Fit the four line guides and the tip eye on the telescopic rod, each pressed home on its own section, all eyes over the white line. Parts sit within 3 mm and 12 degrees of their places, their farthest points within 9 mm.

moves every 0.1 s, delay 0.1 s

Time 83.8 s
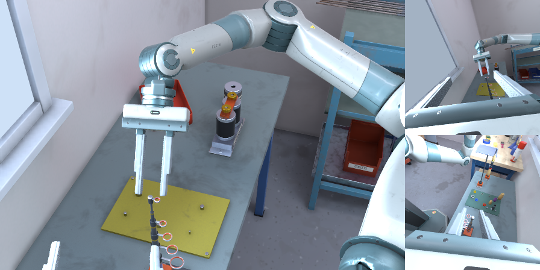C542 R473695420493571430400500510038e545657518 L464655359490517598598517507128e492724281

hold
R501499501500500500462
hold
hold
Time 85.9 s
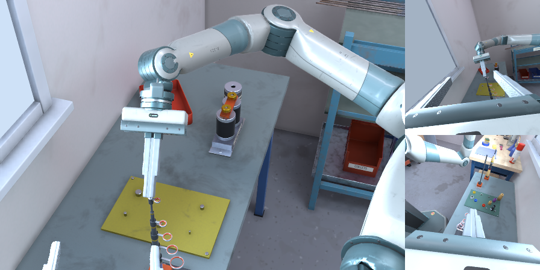C542 R472697420493570429400500510000e545659519 L464656360490517598598517507128e492724281

R505488517502500500540
R507484527501500501540
R506480536500500501514
R506478541500500500500
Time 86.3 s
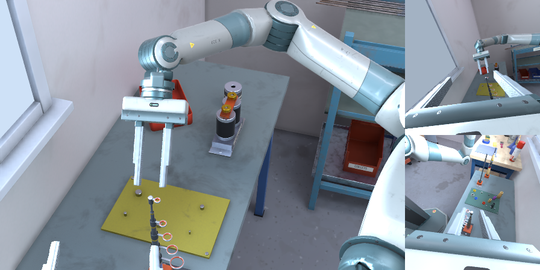C542 R474692428493571430400500510045e549657522 L464655359490517598598517507128e492724280

R505478542e515492513
R505479538
R505484529
R503489520
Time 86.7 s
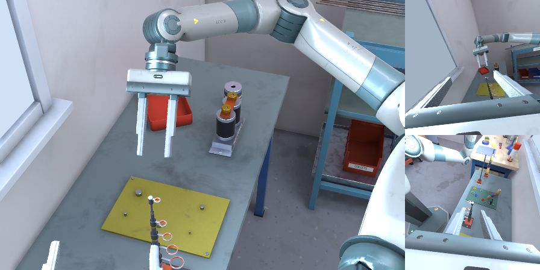C542 R475685441493571430401500510045e554655527 L464655359490517598598517507128e492724281

R502494510
hold
R502499501
hold
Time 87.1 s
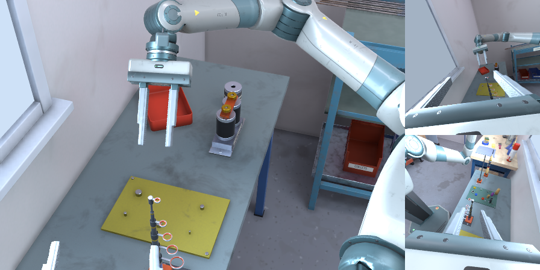C542 R475684444493571430400500510045e555654528 L464655359490517598598517507128e492724281

hold
hold
hold
hold
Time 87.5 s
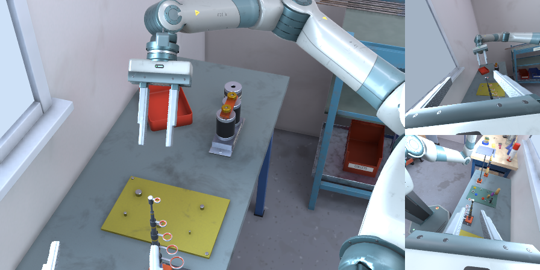C542 R475684444493571430400500510045e555654528 L464655359490517598598517507128e492724281

hold
hold
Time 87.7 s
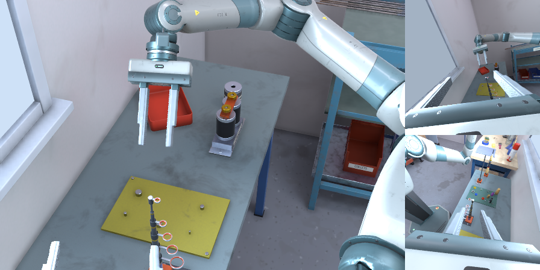C542 R475684444493571430400500510045e555654528 L464655359490517598598517507128e492724281

R502499501
done
